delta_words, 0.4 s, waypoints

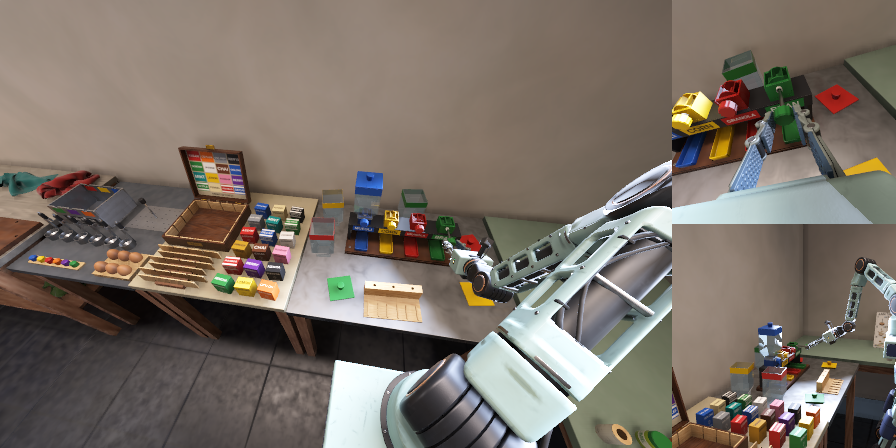R 432 662 507, 13 49 86, 99 0 -15, 32. Base. Camera 832, 0 74 68, 100 0 0

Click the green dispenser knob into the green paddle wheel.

R right 1 away 11 close 13 B500500500
